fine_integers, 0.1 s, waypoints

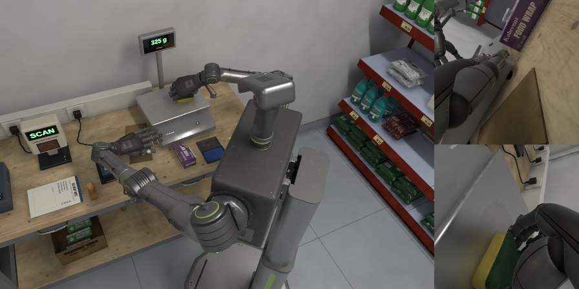R 547 -545 1030, 33 -44 -83, 76 64 -4, 78, tips 16 8 148, 25 104 149, 5 103 149, -15 96 145, -33 99 130. L 641 -221 909, 13 -53 -84, 68 66 -31, 35, tips 66 -123 89, 32 -171 115, 5 -182 121, -21 -173 116, -47 -146 102. Camera -30 691 2230, 19 -63 -76, -94 -35 5
54654,-54518,103044,10829,23648,-3731,7782,1613,802,14755,2488,10401,14912,453,10326,14934,-1492,9618,14480,-3264,9897,13003,64087,-22098,90917,9715,25668,-6659,3550,6587,-12334,8880,3193,-17084,11488,496,-18242,12101,-2106,-17272,11609,-4724,-14567,10159

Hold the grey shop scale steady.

51313,-50322,102879,10880,23828,-3757,6259,1791,1263,14823,2516,10070,14960,464,10097,14917,-1493,9601,14478,-3265,9991,12998,64343,-22010,90550,9599,25801,-6310,3421,6601,-12298,8954,3203,-17088,11482,415,-17791,12585,-2097,-16956,12007,-4720,-14569,10156
